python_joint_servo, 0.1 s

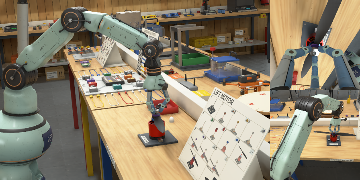R joints 14 39 73 2 62 167, 576 -147 134, -1 0 -100, -100 3 1, 22, tips 0 -19 146, 15 9 146, -18 10 147. Torso joints 292. Base. Camera 602 -1868 662, -6 97 -25, 100 5 -6
arm.servo_j([0.248, 0.678, 1.270, 0.031, 1.086, 2.906])
arm.gripper.move(0.022)
arm.move_thumb(0.000, -0.019, 0.146)
arm.move_index(0.015, 0.009, 0.146)
arm.move_middle(-0.018, 0.010, 0.147)
torso.move(0.292)
base.move(0.000, 0.000, 0.000)

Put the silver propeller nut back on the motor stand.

arm.servo_j([0.248, 0.682, 1.266, 0.031, 1.086, 2.855])
arm.gripper.move(0.023)
arm.move_thumb(0.000, -0.021, 0.146)
arm.move_index(0.017, 0.010, 0.146)
arm.move_middle(-0.020, 0.010, 0.147)
